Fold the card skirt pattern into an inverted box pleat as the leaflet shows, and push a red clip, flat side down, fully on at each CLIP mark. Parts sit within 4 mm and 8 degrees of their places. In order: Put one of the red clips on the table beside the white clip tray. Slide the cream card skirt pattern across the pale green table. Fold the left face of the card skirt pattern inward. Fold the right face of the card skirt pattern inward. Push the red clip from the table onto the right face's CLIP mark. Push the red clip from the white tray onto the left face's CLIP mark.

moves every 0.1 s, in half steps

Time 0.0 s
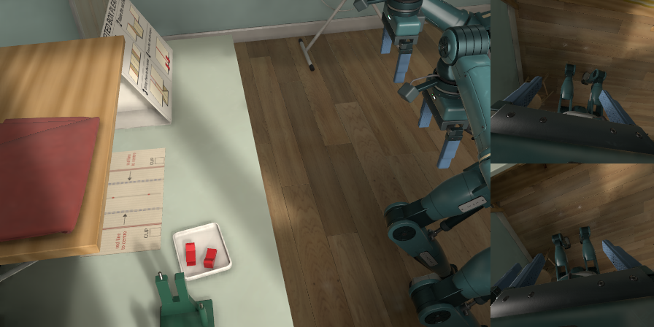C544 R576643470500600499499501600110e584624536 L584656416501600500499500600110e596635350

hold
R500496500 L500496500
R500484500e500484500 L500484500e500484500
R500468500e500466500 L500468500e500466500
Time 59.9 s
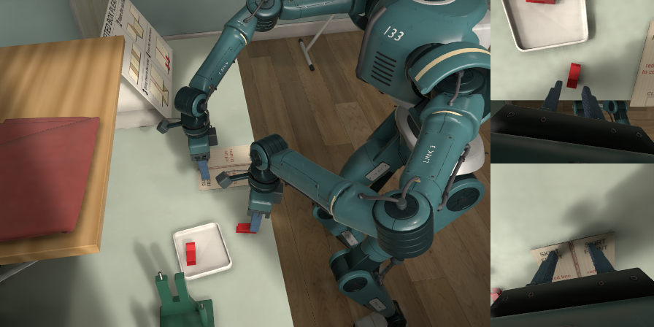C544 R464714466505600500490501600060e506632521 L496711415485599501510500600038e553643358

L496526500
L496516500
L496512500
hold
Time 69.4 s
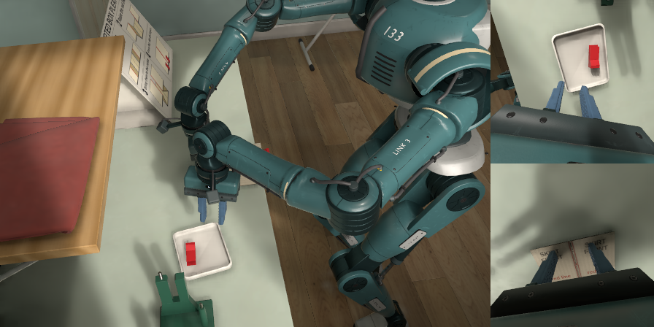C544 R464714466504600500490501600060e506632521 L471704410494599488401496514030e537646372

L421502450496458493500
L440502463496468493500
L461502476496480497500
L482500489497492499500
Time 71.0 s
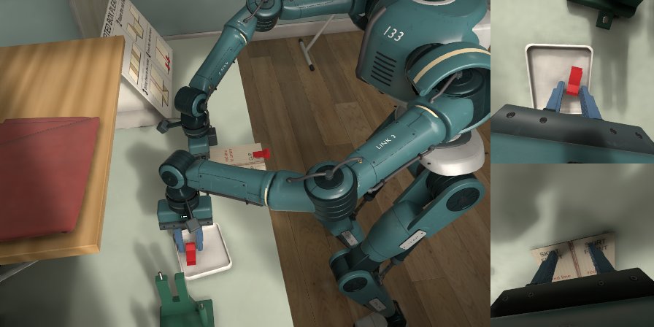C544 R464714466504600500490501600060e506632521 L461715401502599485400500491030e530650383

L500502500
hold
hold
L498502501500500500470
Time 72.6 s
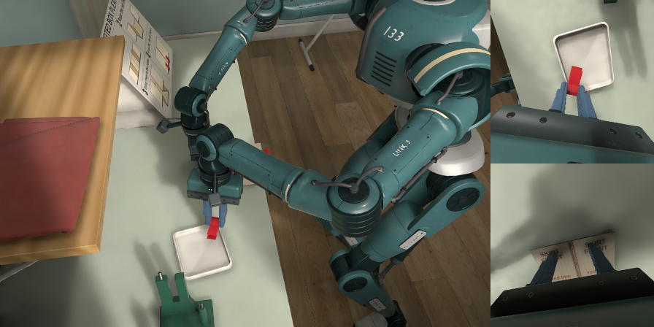C544 R464714466504600500490501600060e506632521 L477706413492599488403495526019e537647372

L582506568501552502500
L580506569499552503500
L579506570499554503500
L576504574499554503500
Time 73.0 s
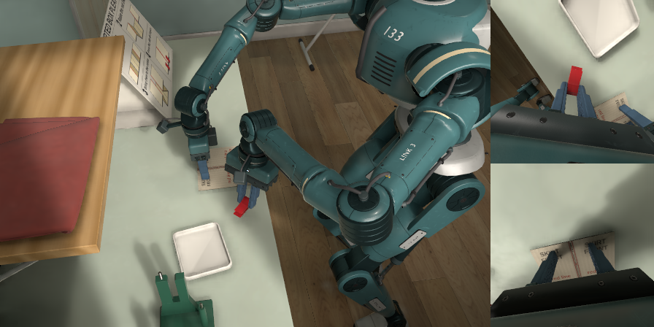C544 R464714466504600500490501600060e506632521 L494706428485599492421493561019e541648368

L573504576498552501500
L570504580496552500500
L565506583495554498500
L558506587495554498500
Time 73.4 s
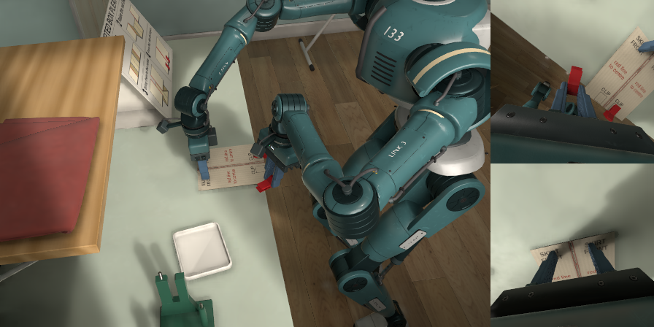C544 R464714466504600500490501600060e506632521 L509707446482598496451495587019e537650373

L551506591495554496500
L544506590494552494500
L533512578495544496500
L520520560496534497500
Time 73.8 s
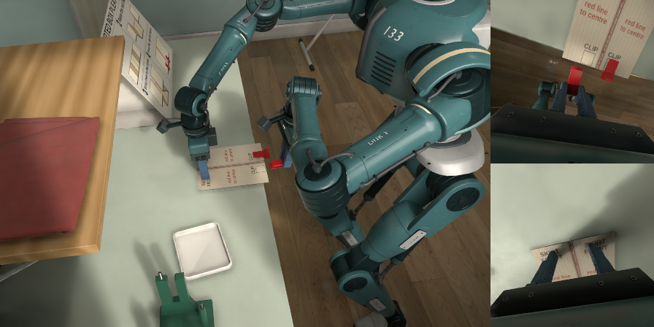C544 R464714466504600500490501600060e506632521 L517709464484599498485500599019e527652388

L505524534498518497500
L494522510501506497500
L495514498
hold
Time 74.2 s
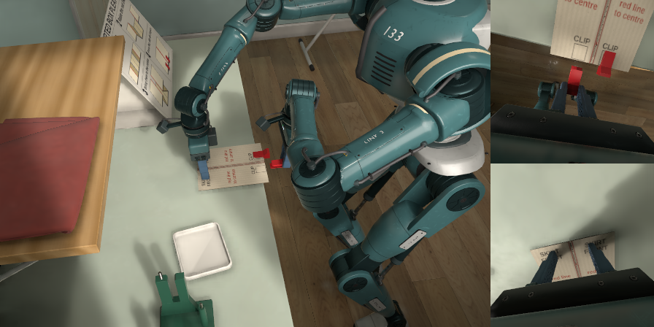C544 R464714466504600500490501600060e506632521 L517713466485599499490500600019e526654392

hold
hold
L495508498500498500500
L493514499
L493514499
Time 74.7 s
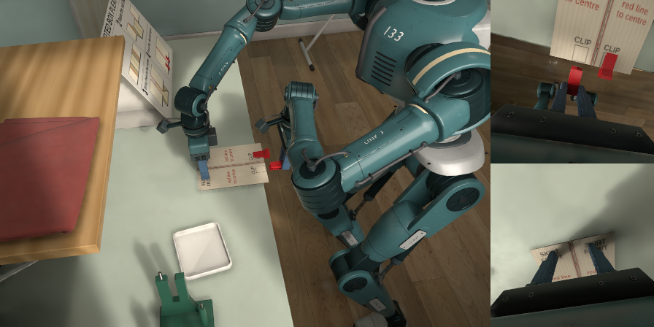C544 R464714466504600500490501600060e506632521 L516714466485599498489500599019e526655392

L493510499
L493506499
L490504499
L490502499
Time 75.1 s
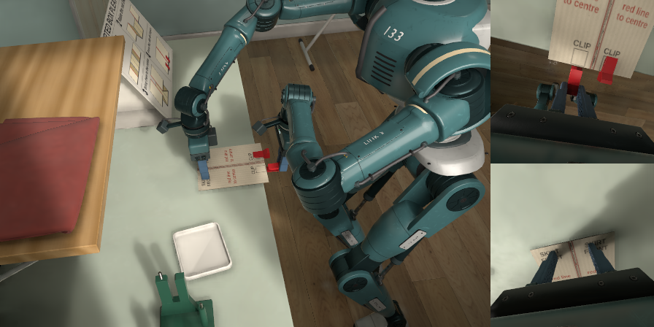C544 R464714466504600500490501600060e506632521 L515716466485599499489500599019e526655392

L488500500
L490500499
L493500499
L495498498
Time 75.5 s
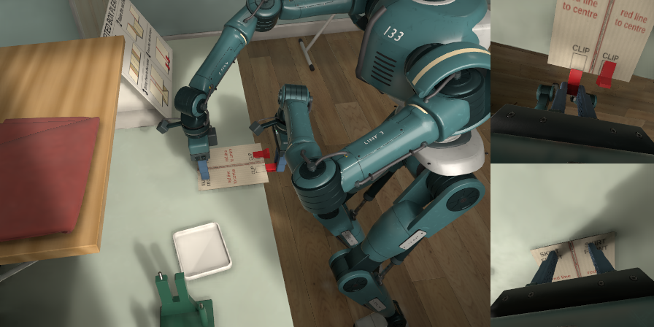C544 R464714466504600500490501600060e506632521 L513715466485599498489500599019e526655392

L496496500
L497496499
L497494499
L496496500
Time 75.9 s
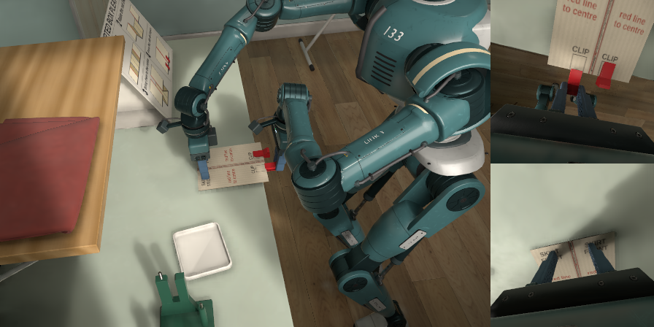C544 R464714466504600500490501600060e506632521 L513714466485599499489500599019e526654391

L493498499
L490500499
L487500498
L486500499
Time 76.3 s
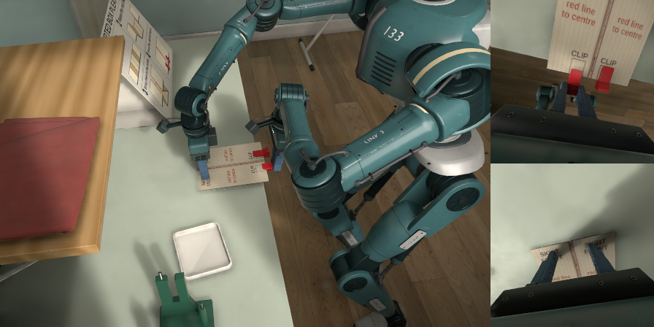C544 R464714466504600500490501600060e506632521 L511714465485599498489500599019e526654391

L486500499
L486502499
L487502498
L488502500
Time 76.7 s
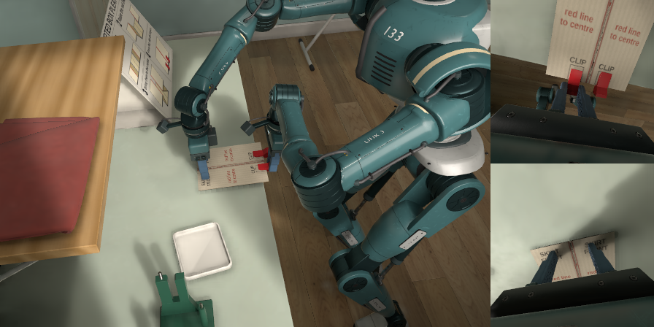C544 R464714466504600500490501600060e506632521 L508715465486599499489500599019e526654391

L490502499499498503500
L493502499
L495500498
L495500498
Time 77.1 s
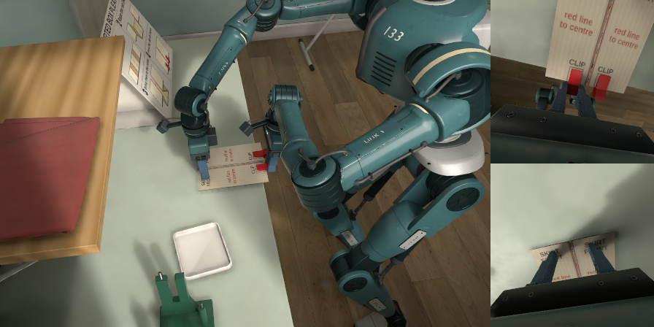C544 R464714466504600500490501600060e506632521 L507715465485599498489500599019e526654392

hold
hold
hold
L497500499500500500519
hold
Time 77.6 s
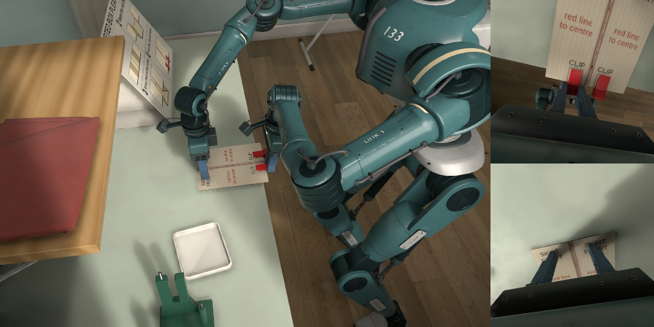C544 R464714466504600500490501600060e506632521 L507715465485599499488500599024e526654391

hold
hold
hold
hold
L502496499
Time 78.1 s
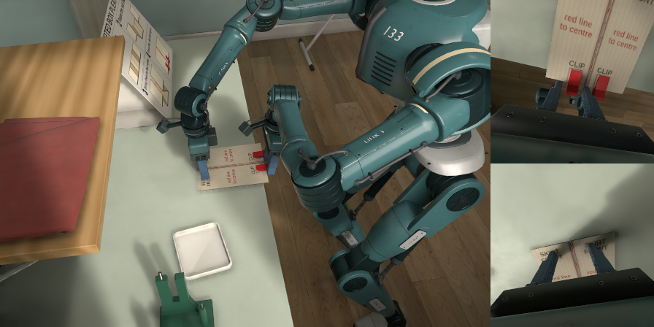C544 R464714466504600500490501600060e506632521 L507715465485599499489500599038e526654391

L504486500
R503506501 L507474501
R503502501 L512462500
R503492501 L513452490
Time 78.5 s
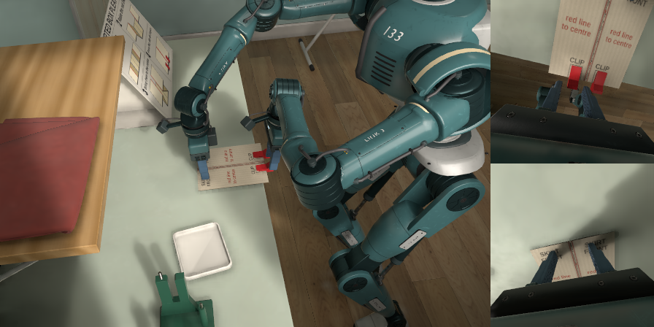C544 R464714466505600500490501600060e506632521 L508710465485599499488500599038e525651391

R503478501 L514446472
R501460502 L515446453
R503446505 L515446437
R513436515 L514448428
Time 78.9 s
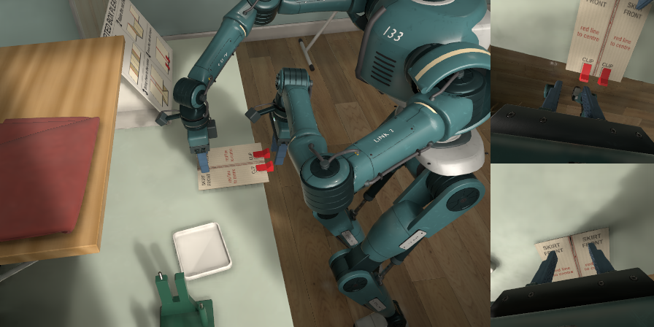C544 R465707467505600500490500600060e506627523 L511698456485599499488499599038e529645382

R527430528 L513448426
R542430545e505426566 L511454434
R555438561e512424578 L510464448
R562450569 L506478467
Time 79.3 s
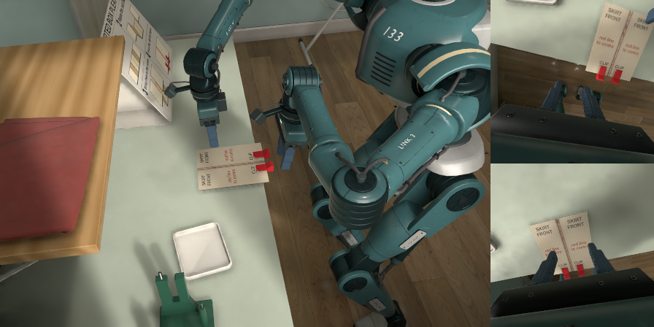C544 R473692476504600500490500599060e507612537 L514688442485599499489499599038e538639369

R563462570
R556472563
R543484547 L498500501498500501500
R526494529
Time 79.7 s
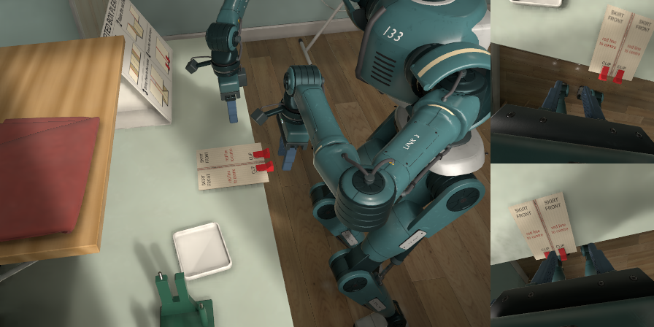C544 R485685488504600500490501599060e511603552 L514687440485599498489500599038e540638368

R511498512
hold
R500500500
hold
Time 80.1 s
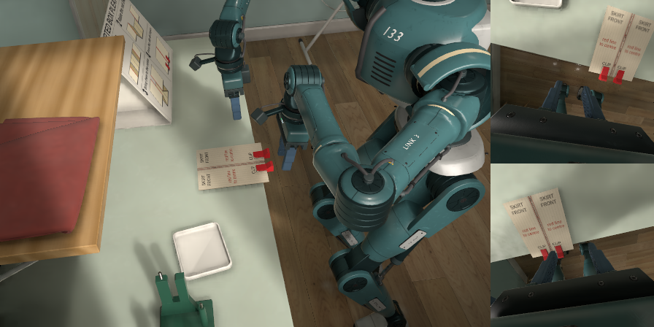C544 R486685490505600500490500599060e512602554 L514687440485599498489500599038e539638368

hold
hold
hold
hold
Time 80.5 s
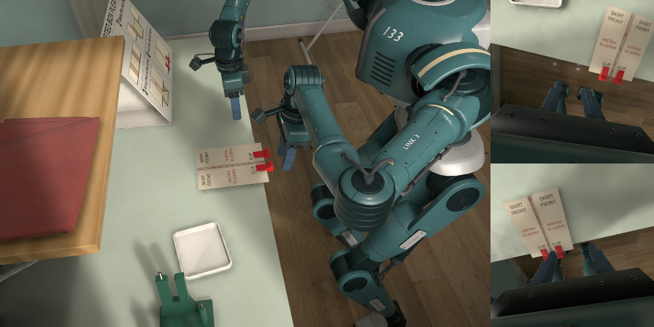C544 R486685490505600500490500599060e512603554 L514687440485599498489500599038e539638368

hold
